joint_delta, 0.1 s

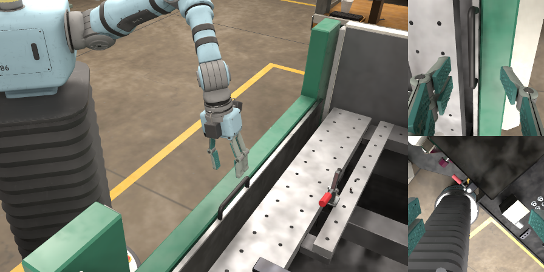R joints 101 0 14 0 -114 0, 552 -212 1277, 0 0 -100, 0 -100 0, 120. L joints -40 132 86 123 -44 -40, 420 494 1131, 14 15 -98, -69 -70 -21, 60. Torso joints 485. Camera 1162 273 1746, -81 17 -57, 21 98 1

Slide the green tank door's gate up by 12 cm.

R506500486500508500500 L480500489510517490484
